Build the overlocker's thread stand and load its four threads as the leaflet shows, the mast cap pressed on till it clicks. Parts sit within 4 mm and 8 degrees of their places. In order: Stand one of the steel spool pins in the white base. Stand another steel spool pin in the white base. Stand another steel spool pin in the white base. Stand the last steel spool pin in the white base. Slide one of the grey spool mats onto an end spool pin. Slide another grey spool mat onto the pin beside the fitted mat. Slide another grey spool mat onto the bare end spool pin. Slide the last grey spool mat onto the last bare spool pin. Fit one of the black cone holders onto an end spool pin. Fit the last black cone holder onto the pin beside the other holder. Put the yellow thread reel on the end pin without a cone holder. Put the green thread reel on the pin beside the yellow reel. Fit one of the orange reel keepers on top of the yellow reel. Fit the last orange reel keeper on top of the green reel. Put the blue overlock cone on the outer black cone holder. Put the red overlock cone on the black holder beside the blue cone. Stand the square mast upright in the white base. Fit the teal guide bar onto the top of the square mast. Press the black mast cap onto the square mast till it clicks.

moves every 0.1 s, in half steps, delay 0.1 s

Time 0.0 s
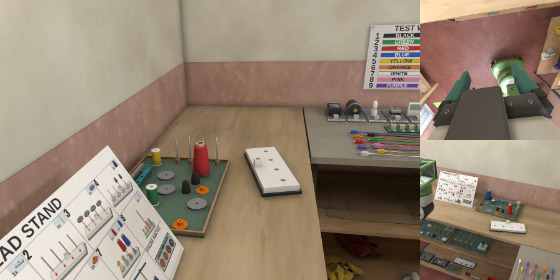C523 R581572342500600500514500599094e642540292

hold
R500494500
R500482500e500484500
R500468500e500466500
R500454500e500456500
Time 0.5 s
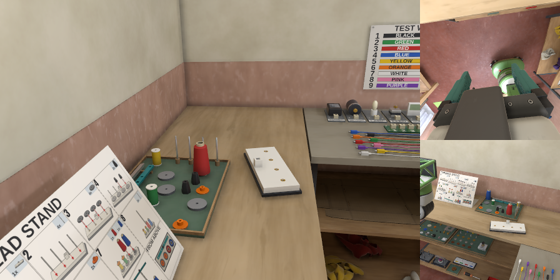C523 R581568342500600500514500599094e642536292

R500446500e500452500
R500446500e497450501
R502454501e500454500
R502460501e503458499
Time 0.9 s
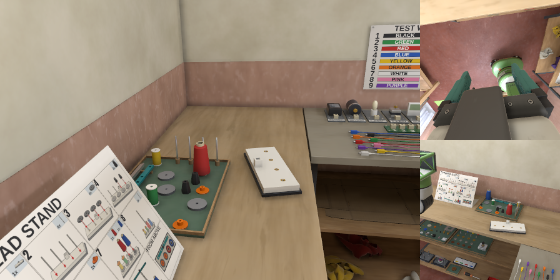C523 R581558342500600500514500599094e642527292

R502460501e503458499
R500458500e500460500
R500460500e500460500
R500468500e502464501
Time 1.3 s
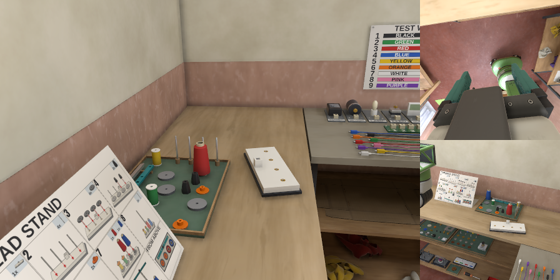C523 R581549342500600500514500599094e642518292

R500482500
hold
hold
hold
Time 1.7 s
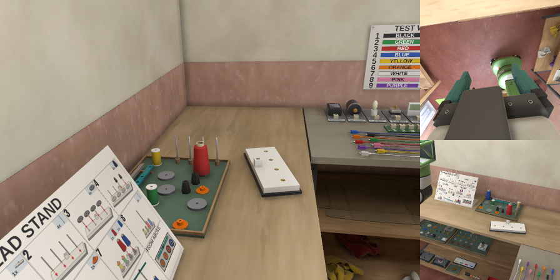C523 R581547342500600500514500599094e642515292

hold
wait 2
Re491522505
Re482544510
Re482548510
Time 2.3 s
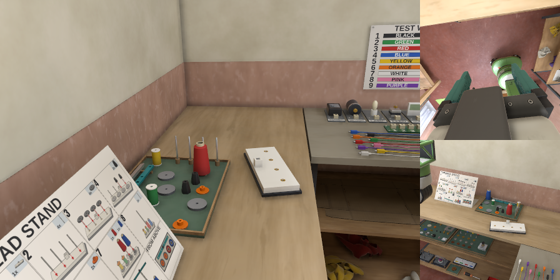C523 R581547342500600500514500599094e640520293

hold
hold
hold
hold
hold
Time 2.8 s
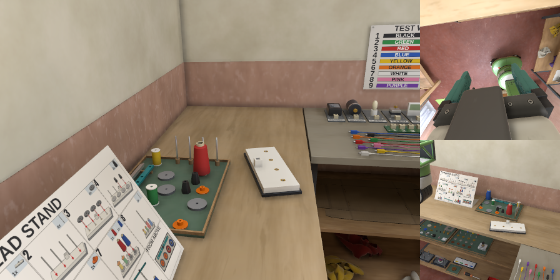C523 R581547342500600500514500599094e639523294

B502500500
B506499500
B509499499
B513499498
B516498499
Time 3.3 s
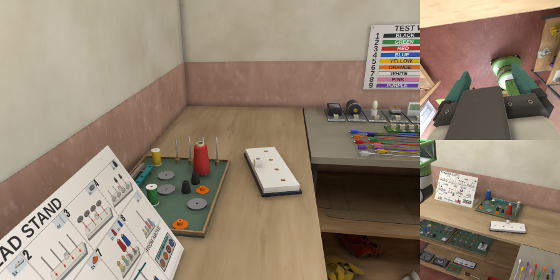C523 R578547343500600500514500599094e635523295

B520498499
B523498498
B526497497
B530497497
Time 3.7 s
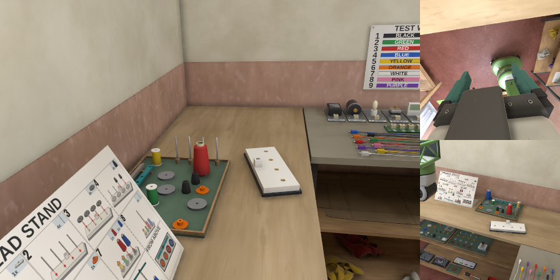C523 R569547346500600500515500599094e625523298

B532497497
B534496497
B536496497
B539496497
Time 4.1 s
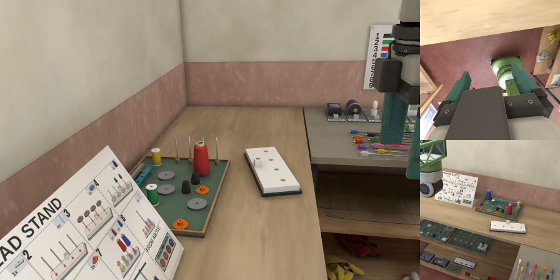C523 R555547351500600500516500599094e610523303

B540496497
B541496496
B542495496
B543495497
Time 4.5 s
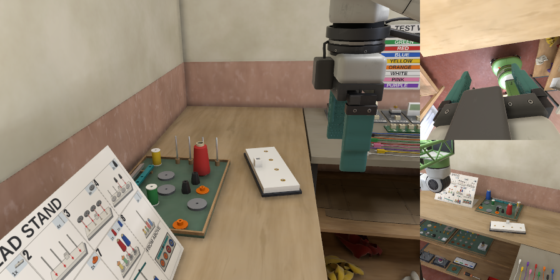C523 R537547357500600500517500599094e591523309

B543496496
B543496496
B542495497
B541495496
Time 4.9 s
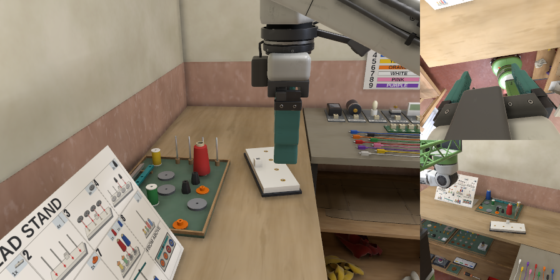C523 R521547363500600500518500598094e577523314

B541496496
B539496497
B537496497
B535496497
